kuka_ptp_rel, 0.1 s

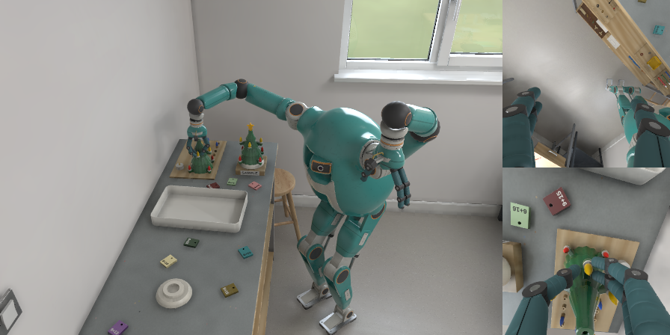R joints 85 96 -58 94 99 -91 49, 480 -456 123, 3 -2 -100, 89 -46 4, 15, tips 0 -17 146, 12 16 147, -12 16 147. L joints 18 143 4 57 -43 115 -103, 358 513 434, 0 0 -100, 0 -100 0, 126, tips 0 75 145, 12 -74 147, -12 -74 147. Torso joints 429. Base. Camera 1214 1164 1180, -45 -71 -55, -84 55 -3

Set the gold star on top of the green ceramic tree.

R: PTP_REL {A1 0.55, A2 -0.01, A3 0.36, A4 -0.29, A5 0.15, A6 -0.92, A7 -0.08}
R: GRIP(16.1)
